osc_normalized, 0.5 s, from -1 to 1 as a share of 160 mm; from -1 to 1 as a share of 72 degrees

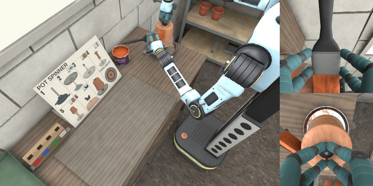R 591 -62 233, 0 0 -100, 21 -98 0, 0, tips 18 -7 130, 19 7 130, -19 8 131, -19 -6 131. L 599 69 183, 87 -49 -10, 7 -7 99, 44, tips 19 30 130, 19 -31 131, -19 -31 131, -19 30 131. Base. Camera 83 757 935, 35 -40 -85, -76 -65 -1

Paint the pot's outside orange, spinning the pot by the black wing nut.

[0.001, 0.003, 0.000, 0.000, 0.000, 0.000, 1.00, -0.001, -0.006, 0.007, 0.000, 0.000, 0.000, 0.000, 0.000, 0.000, 0.000, -0.008, 0.003, 0.000, -0.002, 0.000, 0.000, 0.000, 0.000, 0.47, 0.000, 0.000, 0.000, 0.000, 0.000, 0.000, 0.000, 0.000, 0.000, 0.000, 0.000, 0.000, 0.000, 0.000, 0.000]
